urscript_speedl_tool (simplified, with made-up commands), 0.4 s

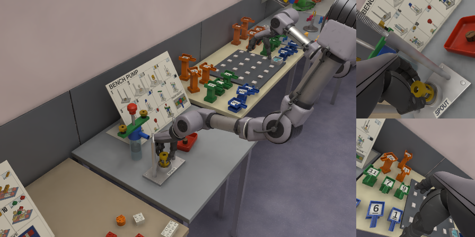R 395 694 1528, 0 100 0, -68 0 73, 96, tips 15 -12 123, 26 105 124, 5 106 125, -16 106 122, -40 102 103. L -47 888 1009, -13 98 -13, 70 -1 -71, 32, tips 15 -23 124, 23 -70 125, 5 -69 125, -12 -43 55, -28 -40 51. Base. Camera 966, 0 58 82, 100 -1 0

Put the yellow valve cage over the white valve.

right: speedl(in_tool([0.000, 0.000, 0.000, 0.00, 0.00, 0.00]), a=5)
right: rq_move(0)
right: set_thumb([0.000, 0.000, 0.000])
right: set_index([0.000, 0.000, 0.000])
right: set_middle([0.000, 0.000, 0.000])
right: set_ring([0.000, 0.000, 0.000])
right: set_little([0.000, 0.000, 0.000])
left: speedl(in_tool([0.002, 0.000, 0.017, 0.00, 0.00, 0.00]), a=5)
left: rq_move(209)
left: set_thumb([-0.001, 0.005, 0.002])
left: set_index([0.000, -0.003, 0.001])
left: set_middle([0.000, -0.003, 0.001])
left: set_ring([0.000, 0.000, 0.000])
left: set_little([0.000, 0.000, 0.000])
set_base([0.000, 0.000, 0.000])
